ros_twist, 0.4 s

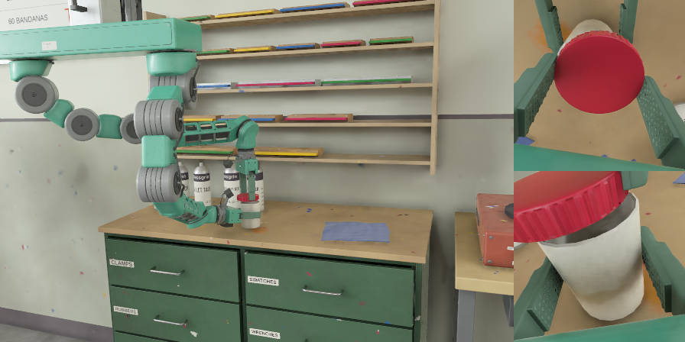R 354 -350 51, 80 -58 -16, -58 -81 1, 67. L 351 -335 116, 0 0 -100, 79 61 0, 77. Base. Camera -1300 -869 504, 94 28 -17, 28 -96 -3

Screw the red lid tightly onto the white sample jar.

right_twist: {linear: {x: 0.002, y: 0.013, z: -0.011}, angular: {x: 0.01, y: 0.00, z: 0.02}}
right_gripper: {position: 0.061}
left_twist: {linear: {x: -0.004, y: -0.004, z: -0.014}, angular: {x: 0.00, y: 0.00, z: 0.00}}
left_gripper: {position: 0.069}
cmd_vel: {linear: {x: 0.000, y: 0.000}, angular: {z: 0.000}}
